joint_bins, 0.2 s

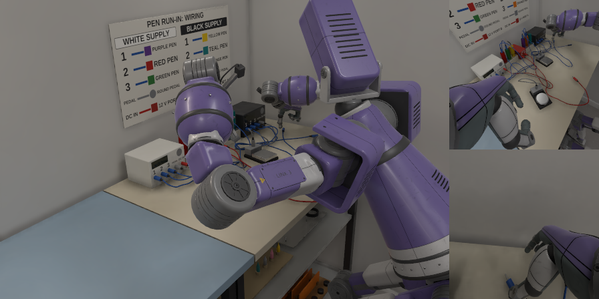R joints 119 55 -87 79 47 -113 138, 560 -489 836, 15 -24 -96, -46 -87 15, 48, tips 15 4 124, 15 90 125, 7 43 74, -10 40 66. L joints 143 81 -65 122 128 -95 30, 328 232 1052, -39 -19 -90, -82 52 25, 15, tips 17 -26 107, 17 -68 108, 6 -44 74, -10 -40 66. Torso joints 275. Base. Camera -254 1016 1456, 56 -73 -40, -80 -60 -5

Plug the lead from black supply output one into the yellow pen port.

127 124 131 124 133 124 133 101 128 134 121 129 119 115 128 128 128 128 128 128 128 128 128 128 128 128 128 40 128 128 128 128 128 128 128 128 128 128 128 128 128 128 128 128
